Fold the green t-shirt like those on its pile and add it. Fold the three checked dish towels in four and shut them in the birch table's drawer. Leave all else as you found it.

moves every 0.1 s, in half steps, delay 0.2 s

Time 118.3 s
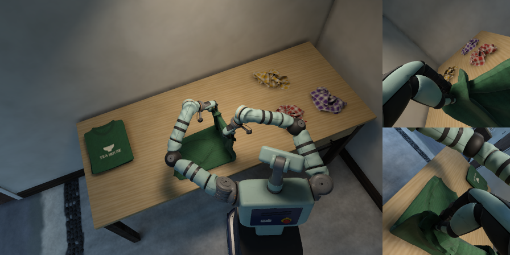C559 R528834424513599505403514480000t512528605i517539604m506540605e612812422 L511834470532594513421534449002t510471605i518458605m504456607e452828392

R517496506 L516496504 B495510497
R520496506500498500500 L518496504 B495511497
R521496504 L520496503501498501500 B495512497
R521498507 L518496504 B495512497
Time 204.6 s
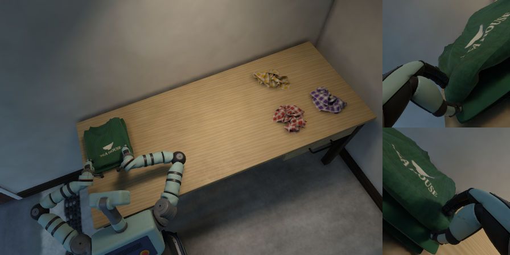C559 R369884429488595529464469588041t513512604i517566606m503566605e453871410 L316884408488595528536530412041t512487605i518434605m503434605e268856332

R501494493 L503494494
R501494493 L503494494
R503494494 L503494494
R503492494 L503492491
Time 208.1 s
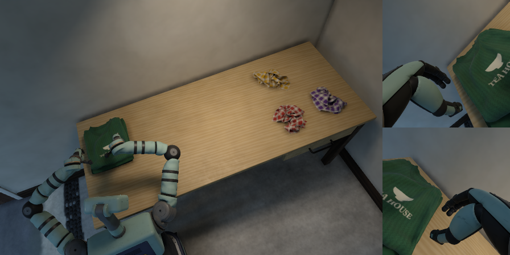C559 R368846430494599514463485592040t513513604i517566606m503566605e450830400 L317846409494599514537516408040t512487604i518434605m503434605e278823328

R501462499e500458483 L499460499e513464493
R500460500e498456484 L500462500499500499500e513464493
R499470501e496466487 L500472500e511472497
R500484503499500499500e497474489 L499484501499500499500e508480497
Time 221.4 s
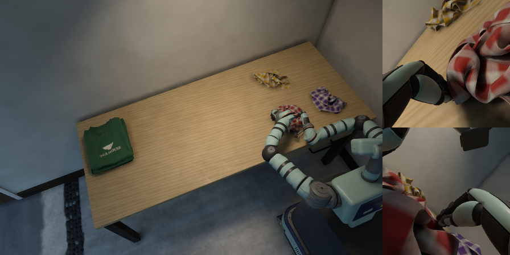C559 R647888490496564576496423564000t511537605i518540605m503541606e722861453 L608897488499600502540502408000t511465605i517459605m504463605e582844400

hold
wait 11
R501490499499498501500 L500494497
R504482499496498501500 L500486497
R504478499494498500500 L499478499500502500500
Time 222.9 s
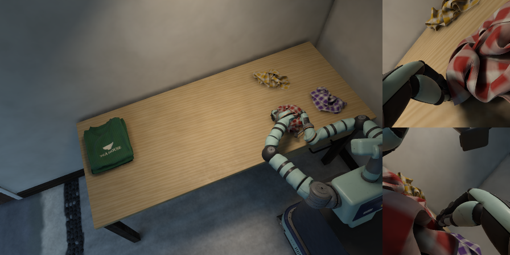C559 R647887490495565576496424565000t511537605i518540605m503541606e723860453 L608897488500600502539502408000t511464604i518459605m504464604e582844400

R504474499493496499500e509472511 L499472496501504501500
R507470501487494499500 L496466493501508501500e490482496
R509466503483492497500 L494462492503512500500e486480492
R510462504483490497500 L491456489503514500500
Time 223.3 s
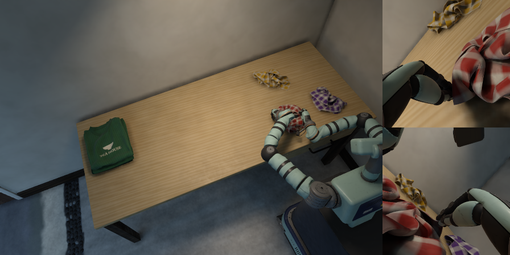C559 R648882490494570571494428569000t511537605i518540605m503541606e726855455 L607892488499600502536502407000t511464604i518459605m504464604e580841399

R511458506482490499500 L489452486501514501500
R513456507480490497500 L487448485503514500500
R514456508483490497500t506534482e528450508 L487448485503512500500
R510472504490494499500 L491466489501508501500
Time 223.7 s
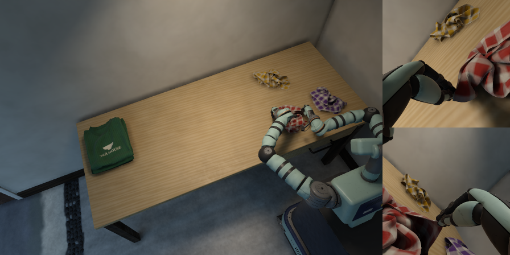C559 R650874492490579560487439578000t511537605i518540605m503541606e732846458 L605882485499600504526505404000t511463604i518459605m504463605e575836395

R503488500 L497486494
Lt506473485
hold
hold
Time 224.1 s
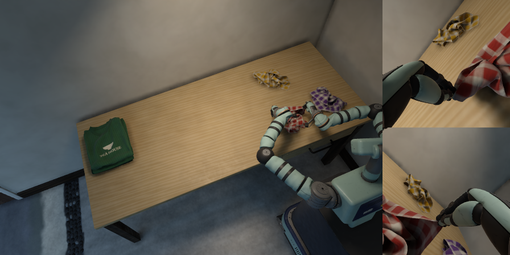C559 R651871492489582556484443580000t511537605i518540605m503541606e734842458 L604878484499600505523505403000t511462603i519458605m504463605e573834393

hold
R503496497 L503496497
L503498497
hold
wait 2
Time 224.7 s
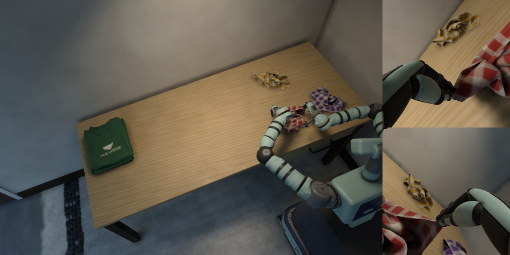C559 R651871492489582556484443580000t511537605i518540605m503541606e734842458 L604878484499600505523505403000t511462603i519458605m504463605e573834393

hold
hold
hold
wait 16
R507476499496496499500 L497468489503504500500
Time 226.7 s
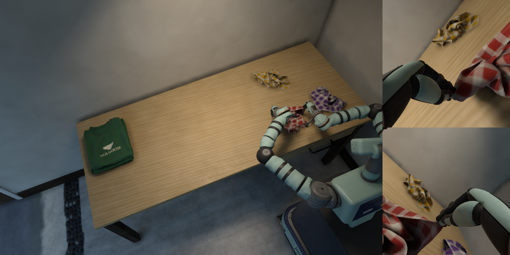C559 R651871492489582556484443580000t511538605i518539604m503541606e734842458 L604878484499600505523505403000t511462603i519458605m504463605e573834394

R511452503489492497500 L491440480506508500500
R514442503487490496500 L490430476507510501500
R514442503489490497500e525454500 L490430476507510501500
R513444504489490497500 L491432477506510500500
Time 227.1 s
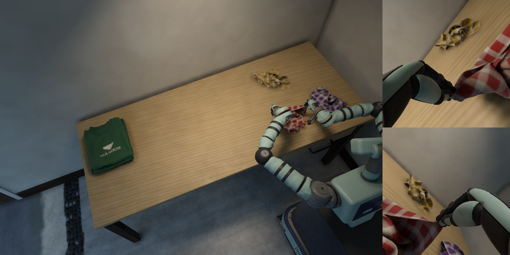C559 R653863493488586550479448583000t511538605i518539604m503541606e738836459 L602869481498600509518509402000t511462603i519458605m504463605e569830389

R510442504487490496500 L494432480504510501500
R510440504486490497500 L496432482504510501500
R509440503487492499500 L496430482506510500500
R509438503489492497500 L497430480506510500500
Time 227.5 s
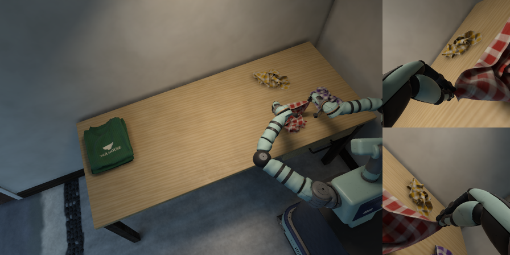C559 R655852494487590541472457586000t511538605i518539605m503541606e743826458 L601854477499599513510513401000t511462603i519458605m504463605e566824384

R509438503489494494500 L498430482506510500500
R507436501489494494500 L500432483506510500500
R507436501487494496500 L500430483506508500500
R507436501487496496500 L501430482506508500500
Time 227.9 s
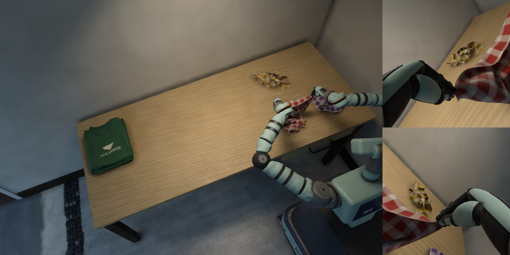C559 R657839495488594532466466587000t511538605i518540605m503541606e744819457 L600839474500598518503518402000t511462603i519458605m504463605e564818380

R506438503489496494500 L503434483504510501500
R503460500 L501458490503506500500
R501486499497498500500
R501496499 L501498499
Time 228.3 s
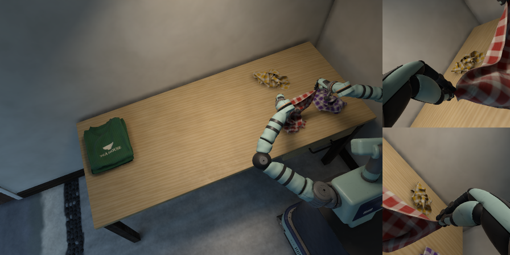C559 R658827495490597524462474589000t511538605i518540605m503541606e743813456 L600827471501598521497521402000t511462603i519458605m504463605e564814378

hold
hold
hold
hold
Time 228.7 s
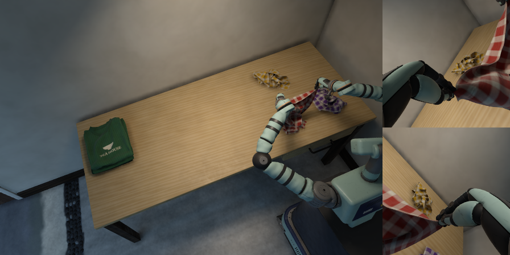C559 R658827495490597523462474589000t511538605i518540605m503541606e743813456 L600827471501598521497521402000t511462603i519458605m504463605e564814378

hold
hold
hold
hold
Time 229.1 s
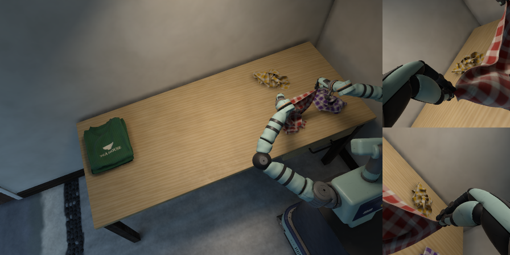C559 R658827495490597523462474589000t511539605i518540605m503542607e743813456 L600827471501598521497521402000t511462603i519458605m504463605e564814378

hold
hold
hold
hold
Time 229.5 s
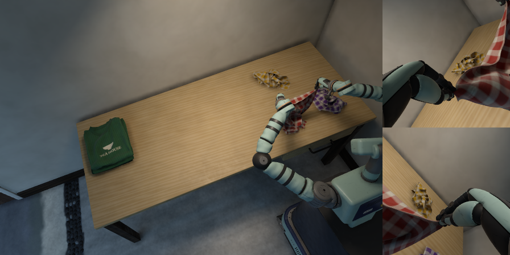C559 R658827495489597523462474589000t511539605i518540605m503542607e743813456 L600827471501598521497521402000t511462603i519458605m504463605e564814378

hold
hold
hold
hold
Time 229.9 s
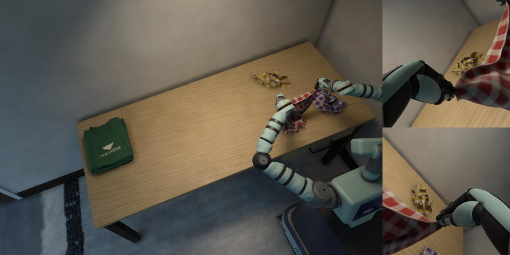C559 R658827495489597523462474589000t511539605i518540605m503542607e743813456 L600827471501598521497521402000t511462603i519458605m504463605e564814378

hold
hold
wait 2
R511462494506498503500 L498462487506500500500
R520428489510494504500 L494428475511500500500
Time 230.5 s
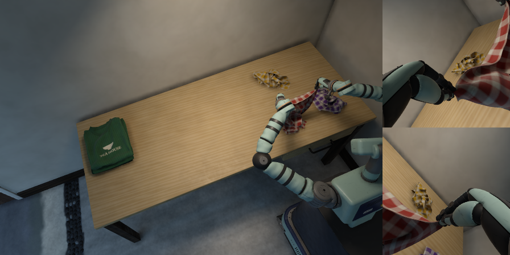C559 R658827495489597523462474589000t510539605i518540605m503542607e743813456 L600827471501598521497521402000t511462603i519458605m504463605e564814378

R524416481513492504500 L496412468511500500500
R522416480514494506500 L497416469511500500500e501470482
R521418481513494507500 L500416472511500500500e503470483
R520420480511492506500 L501418473511500500500e504474487
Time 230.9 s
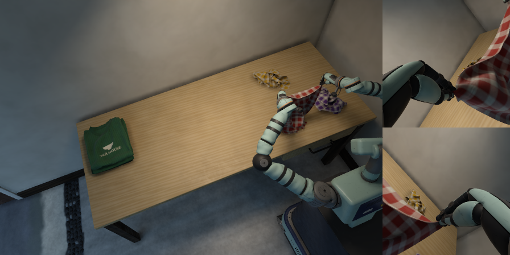C559 R662811492485594531459465584000t510539605i518540605m503542607e747807453 L599811466501596529497529404000t511462603i519458605m504463605e563808373

R518420479511494506500 L505420472511502500500e506474489
R517418474511494506500 L508420469513502498500
R518418470511494506500 L508418466513500498500
R517420469510496507500 L510418465514500500500
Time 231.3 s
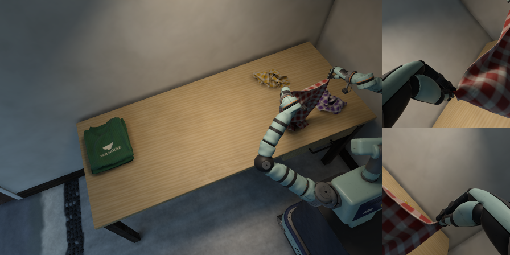C559 R666793488479590538456456579000t510539605i518540605m503542607e750801450 L600793460502593537497537407000t511462603i519458605m504463605e564802370

R518420467510496507500 L512420465514500500500
R517426469511496506500 L512426467511500500500
R511454480 L508454480
L504484493503500500500
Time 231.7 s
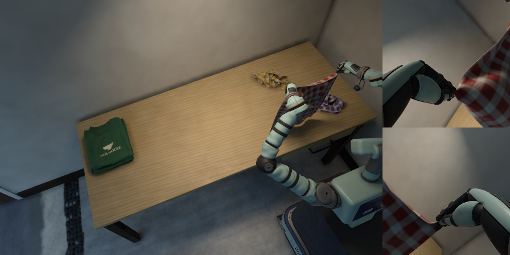C559 R669776482473586544456448573000t510539605i518540605m503542607e751795447 L602776453502589546497546411000t511462603i519458605m504463605e566796367

R500498500501500501500
hold
hold
hold
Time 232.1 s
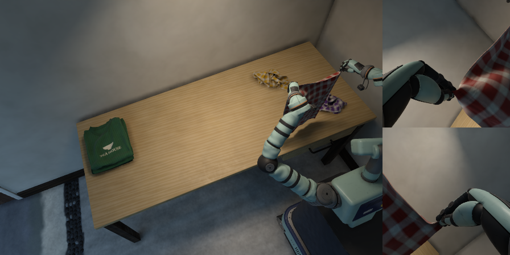C559 R669775482473585546456447573000t510539605i518540605m503542607e751795447 L602775453502588547497547412000t511462603i519458605m504463605e566795367

hold
hold
hold
hold
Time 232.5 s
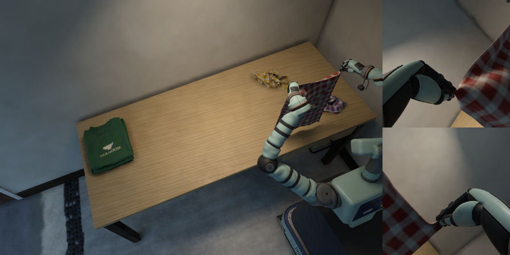C559 R669775481473585546456447573000t510539605i518540605m503542607e751795447 L602775452502588547497547412000t511462603i519458605m504463605e566795367

hold
hold
hold
hold
